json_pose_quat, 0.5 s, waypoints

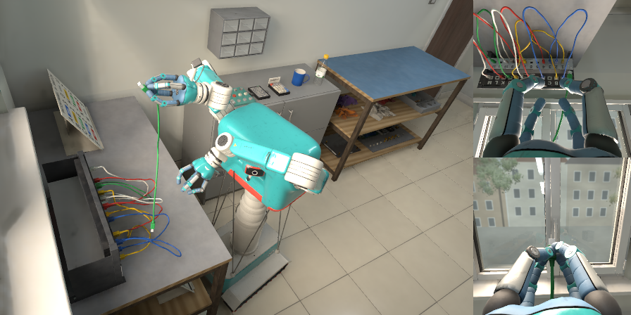R 578 -19 688, 93 -24 28, 2 -73 -68, 2, tips 0 0 121, 6 0 124, 0 15 123, -15 0 123. L 472 16 277, 69 -17 -71, -33 80 -51, 36, tips 0 25 123, 25 0 123, 0 -25 123, -25 0 123. Base. Camera 992 663 1164, -58 -49 -66, -73 67 14
{"right": {"position": [0.578, -0.019, 0.688], "rotation": [0.213, -0.520, 0.300, -0.770], "gripper": 0.002, "thumb": [0.000, 0.000, 0.121], "index": [0.006, 0.000, 0.124], "middle": [0.000, 0.015, 0.123], "ring": [-0.015, 0.000, 0.123]}, "left": {"position": [0.472, 0.016, 0.277], "rotation": [0.331, -0.255, 0.888, -0.191], "gripper": 0.036, "thumb": [0.000, 0.025, 0.123], "index": [0.025, 0.000, 0.123], "middle": [0.000, -0.025, 0.123], "ring": [-0.025, 0.000, 0.123]}, "base": [0.000, 0.000, 0.000]}

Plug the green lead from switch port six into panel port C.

{"right": {"gripper": 0.000, "thumb": [0.000, 0.016, 0.109], "index": [-0.025, 0.000, 0.099], "middle": [0.000, -0.013, 0.104], "ring": [0.013, 0.000, 0.104]}, "left": {"position": [0.472, 0.015, 0.277], "rotation": [0.329, -0.255, 0.889, -0.191], "gripper": 0.035}, "base": [0.000, 0.000, 0.001]}
